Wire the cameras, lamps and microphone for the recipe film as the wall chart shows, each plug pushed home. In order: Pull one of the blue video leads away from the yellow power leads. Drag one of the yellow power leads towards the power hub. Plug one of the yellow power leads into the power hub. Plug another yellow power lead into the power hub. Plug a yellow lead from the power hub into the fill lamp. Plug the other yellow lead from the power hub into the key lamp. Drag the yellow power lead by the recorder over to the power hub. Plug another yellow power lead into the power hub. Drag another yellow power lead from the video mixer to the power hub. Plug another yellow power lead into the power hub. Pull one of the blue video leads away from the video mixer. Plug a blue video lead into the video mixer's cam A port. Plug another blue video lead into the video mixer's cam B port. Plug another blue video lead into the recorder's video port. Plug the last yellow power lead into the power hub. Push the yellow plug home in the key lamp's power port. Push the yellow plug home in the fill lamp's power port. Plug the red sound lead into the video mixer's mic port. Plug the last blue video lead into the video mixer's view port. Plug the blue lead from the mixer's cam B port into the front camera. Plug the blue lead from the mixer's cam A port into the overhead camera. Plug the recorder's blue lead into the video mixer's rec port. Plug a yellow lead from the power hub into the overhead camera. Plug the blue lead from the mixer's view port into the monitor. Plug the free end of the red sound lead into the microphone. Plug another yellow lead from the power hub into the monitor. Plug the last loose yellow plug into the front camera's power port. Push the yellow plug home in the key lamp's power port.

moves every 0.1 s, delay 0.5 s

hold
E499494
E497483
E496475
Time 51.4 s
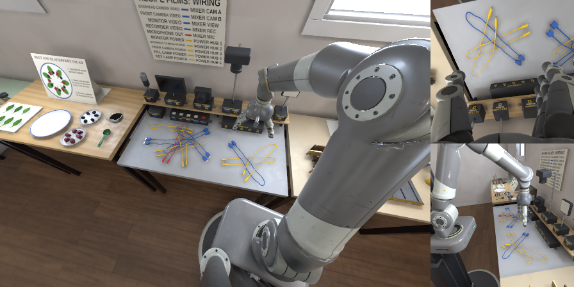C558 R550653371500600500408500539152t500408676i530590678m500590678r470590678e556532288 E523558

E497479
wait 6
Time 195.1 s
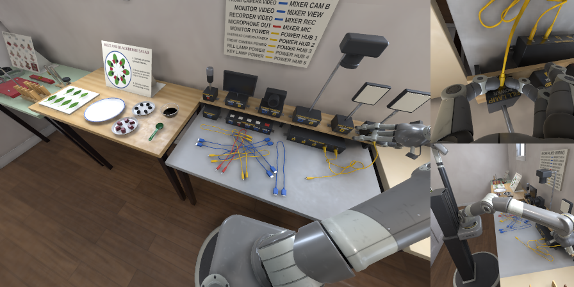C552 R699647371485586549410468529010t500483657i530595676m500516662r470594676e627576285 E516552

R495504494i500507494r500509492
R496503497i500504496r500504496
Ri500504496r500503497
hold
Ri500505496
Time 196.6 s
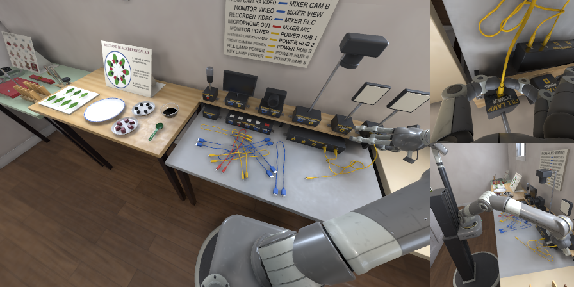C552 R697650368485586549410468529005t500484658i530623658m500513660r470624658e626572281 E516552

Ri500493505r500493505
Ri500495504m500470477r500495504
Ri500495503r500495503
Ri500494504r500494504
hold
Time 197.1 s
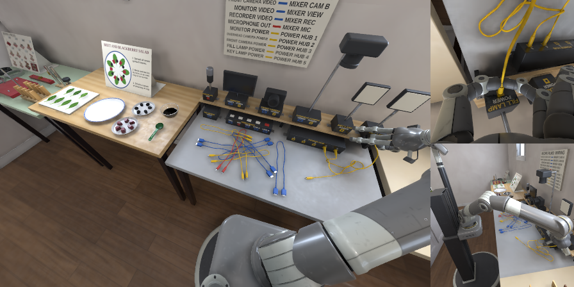C552 R697650368485586549410468529000t500486657i530617663m500510659r470617663e626572281 E516552

Ri500494504r500494504
R500499501
R501498502
R502498504
R502498507i500500499m500469477r500500499
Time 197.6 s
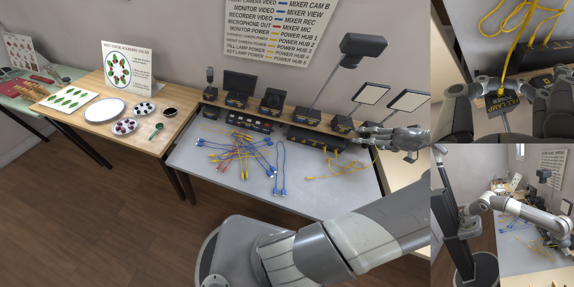C552 R697650368485586549410468529000t500487656i530608670m500510659r470608670e626572281 E516552

R501497509
R500498511i500500499r500500499
R500499513i500495502r500495502
R499500515i500493503r500493503
R499501517
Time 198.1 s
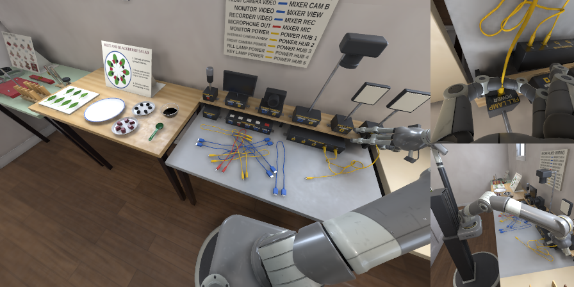C552 R698650369485586549410468529000t500488656i530603673m500510659r470603673e626573282 E516552

Ri500495502r500495502
R498501517
hold
hold
R498501515
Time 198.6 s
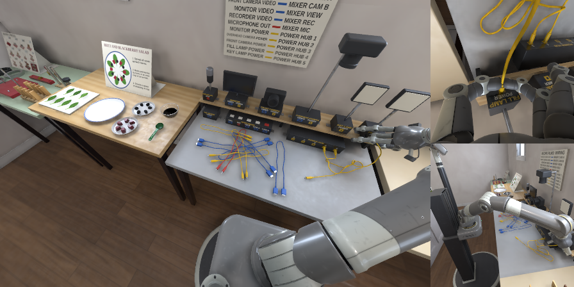C552 R698649370486586549410468530000t500488655i530598675m500510658r470598675e627574284 E516552

R498501512
R498501508
R498501503
R498500501
R498500500
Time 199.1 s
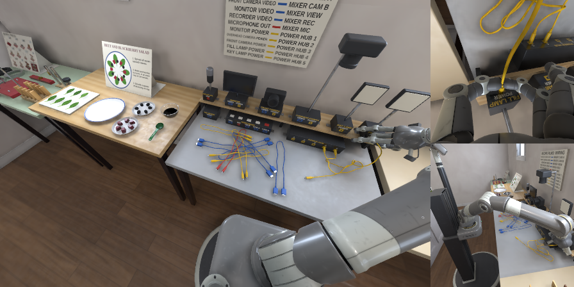C552 R698649370486586549410468530000t500488655i530595676m500510657r470595676e627574284 E516552

hold
R499500500
hold
hold
hold
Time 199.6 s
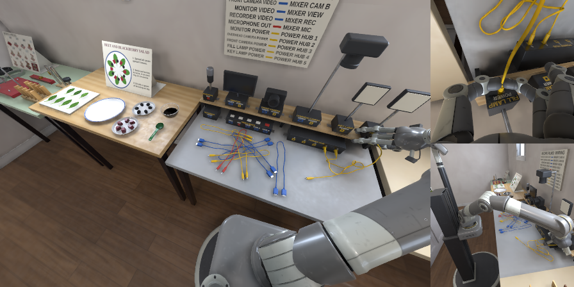C552 R698649368485586549410468529000t500488656i530595676m500510658r470595676e626573281 E516552

hold
R500499503
R501499505
R502499506
R502500507
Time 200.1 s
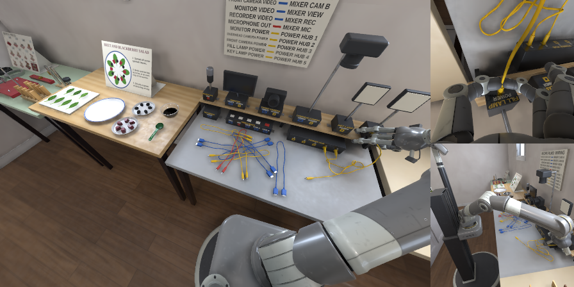C552 R697649368485586549410468529000t500488656i530595676m500510659r470595676e626573281 E516552

R500500504
R498500502t500518489m500470478
Rt500513493i500508497m500477485r500508497
Rt500502499i500520489m500493496r500520489
Rt500495502i500523486m500505501r500523486
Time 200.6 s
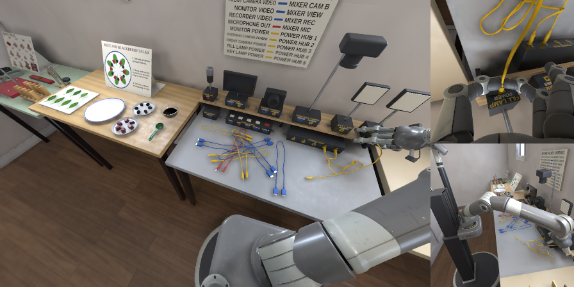C552 R698649369485586549410468530000t500488656i530595676m500510658r470595676e627574283 E516552

Rt500494502i500518488m500507501r500518488
Rt500494502i500514489m500507501r500514489
Rt500495501m500506501
Rm500501501
R500500499t500499500m500499500
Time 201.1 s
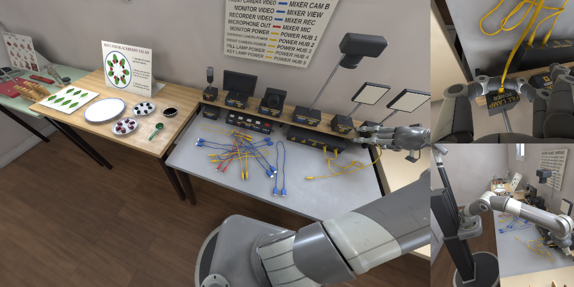C552 R698649369485586549410468529001t500487656i530607670m500511659r470607670e626573282 E516552

R499498496t500501500
R497495493
R494492486
R492492480
R492494478
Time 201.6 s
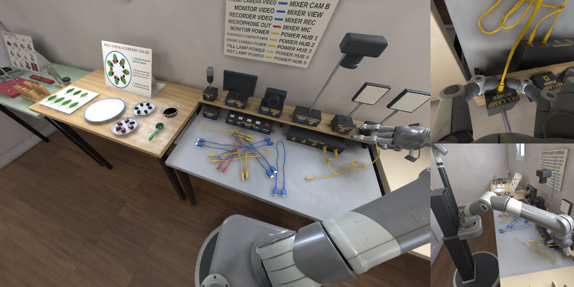C552 R698649369485586549410468529015t500480658i530624657m500518660r470624657e626573282 E516552

R492497480
R494499485
R496500491
R498500496
hold
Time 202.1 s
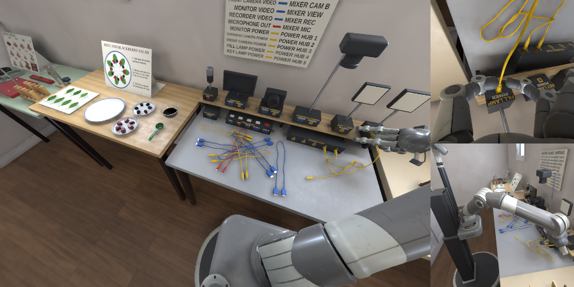C552 R695646362485586549410468529012t500481658i530625657m500517660r470625657e624567277 E516552

hold
hold
R499493500
R499486500500502500500
R497479499500504500500
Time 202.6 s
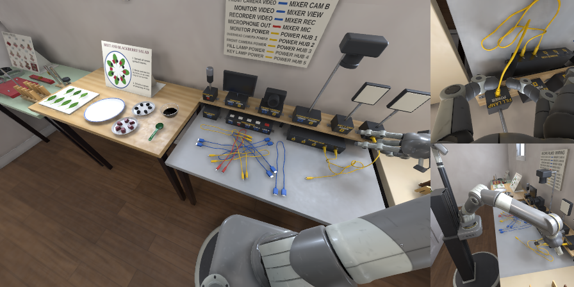C552 R693645356485586549410468529012t500481658i530625657m500517660r470625657e621562272 E516552

R495477499499507500500
R492483498498513499500
R488493498496518498500
R484498497492524499500
R480498497488529500500
R479498496487531501500
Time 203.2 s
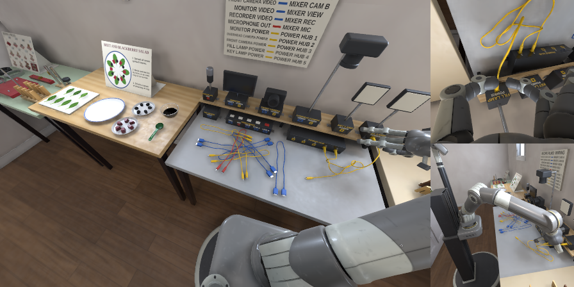C552 R692640356487586550411468532012t500481658i530625657m500517660r470625657e619559272 E516552

R479499496488532502500
R480500496488534504500
R479499496489536506500
R477499496489538508500
R475500494491543510500
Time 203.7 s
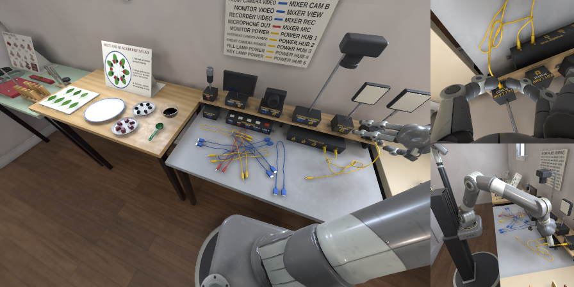C552 R685635354506591540431475567012t500481658i530625657m500517660r470625657e602545275 E516552

R473501494493547512500
R472500493496549511500
R472500492498549508500
R471500492499547505500
R472500493500545502500
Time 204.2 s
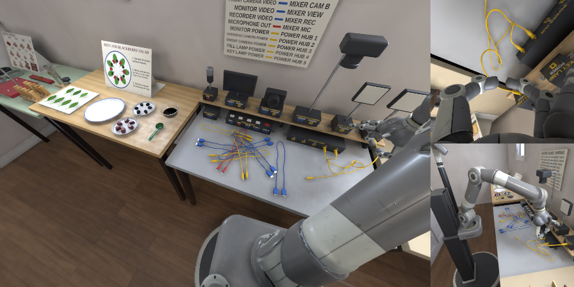C552 R674635351515598513491488599012t500481658i530625657m500517660r470625657e588540285 E516552

R474500493500545501500
R474500492499545501500
R474500493498544500500
R474500494497543500500
R474500494495543500500
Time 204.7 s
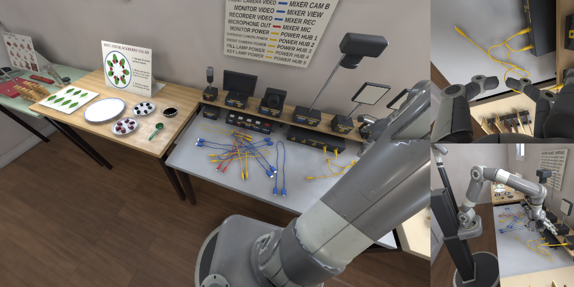C552 R656635346502600499581499559012t500481658i530625657m500517660r470625657e578537289 E516552

R474500493492545501500
R473501493490546503500
R475501494489545506500
R478501494490542508500
R481502495491536510500
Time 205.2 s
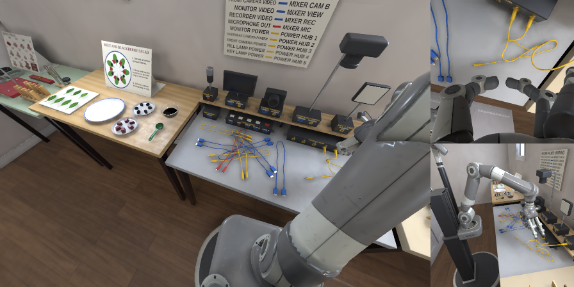C552 R643635343501600496599499485012t500481658i530625657m500517660r470625657e570534287 E516552

R484508495492531512500
R488524496494525512500
R492538496496518512500
R494545497497513510500
R496544498498508507500
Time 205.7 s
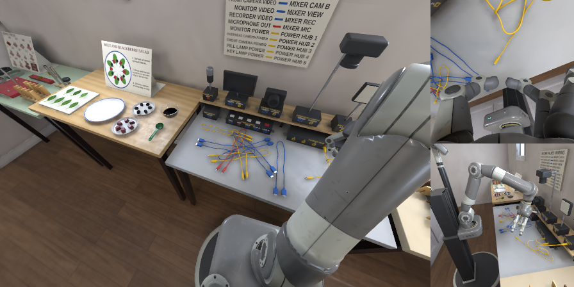C552 R629635339485598484553494415012t500481658i530625657m500517660r470625657e566535291 E516552

R498533499500504504500
R500519500500502502500
R500508500
hold
hold
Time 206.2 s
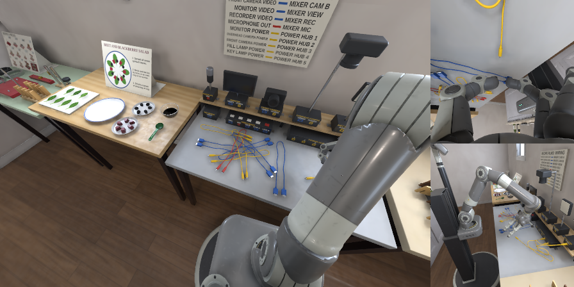C552 R622650336458590486513490401012t500481658i530625657m500517660r470625657e575543302 E516552

hold
hold
R500502500
R499506499
R499512498
